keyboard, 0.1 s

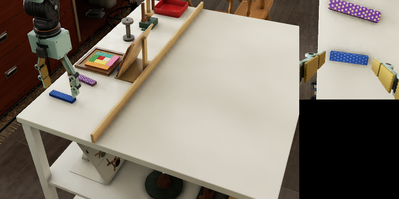R -357 864 1149, 1 100 1, 89 0 -46, 124. Base. Camera 1716, -1 63 78, 100 2 0

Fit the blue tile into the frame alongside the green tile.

> a1 f2 s1
